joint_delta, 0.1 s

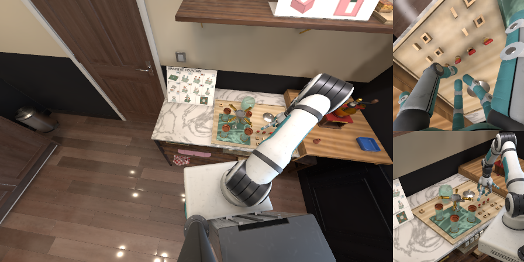R joints 51 54 84 0 41 -37, 441 -472 972, 0 0 -100, 97 -25 0, 18, tips 0 -17 146, 113 -37 129, 10 14 146, -10 14 147, -113 -37 129. Torso joints 862. Base. Camera 8 175 1792, 50 -6 -86, -13 -99 0

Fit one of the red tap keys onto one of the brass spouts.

R501542481500477528501t500500500i499501500m500500500r500500500l500500500
